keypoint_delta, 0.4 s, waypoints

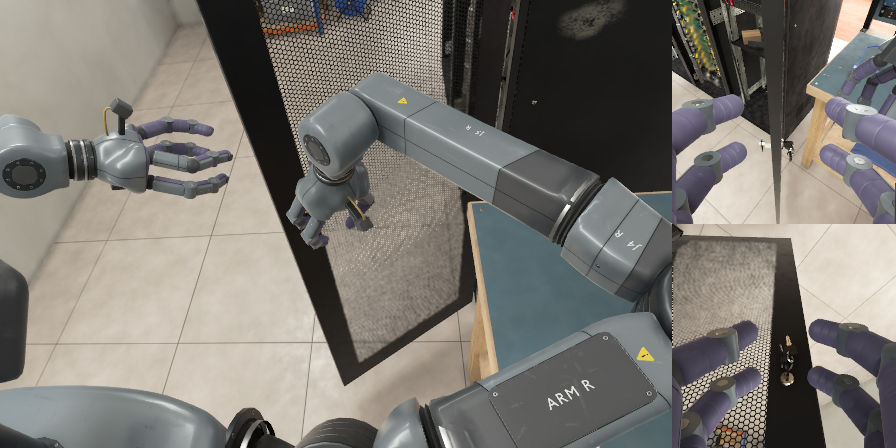R -108 616 539, -19 94 28, -83 0 -56, 40, tips 22 -29 176, 22 30 176, -22 30 176, -22 -30 176. L -289 474 589, 75 47 46, 52 0 -85, 65, tips 22 42 176, 22 -42 176, -22 -42 176, -22 42 176. Camera 854, -12 75 65, 99 16 0

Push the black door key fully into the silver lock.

done
